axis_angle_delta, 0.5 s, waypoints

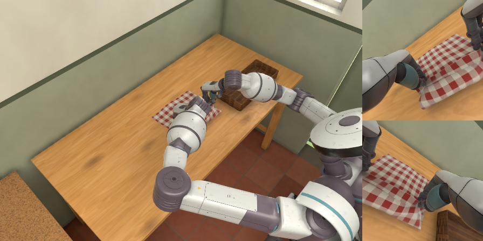R 826 -130 73, 0 0 -100, 100 0 0, 0, tips 21 46 154, 31 62 155, 7 59 153. L 822 77 75, 0 1 -100, -100 0 0, 0, tips 20 -51 154, 29 -62 155, 6 -61 154. Base. Camera 159 773 1246, 45 -46 -77, -72 -70 0

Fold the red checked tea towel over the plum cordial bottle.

right position: 2.7 0.0 -2.3; rotation: 0.17 -0.99 -0.03 0.5; thumb: 0.4 3.2 -1.3; index: -0.3 -2.0 -0.9; middle: 0.0 -0.7 -0.4
left position: 2.9 0.0 -2.3; rotation: -0.19 -0.98 0.09 0.5; thumb: 0.4 -3.0 -1.3; index: -0.1 2.0 -0.9; middle: 0.1 0.8 -0.4
base: 0.0 0.0 0.0
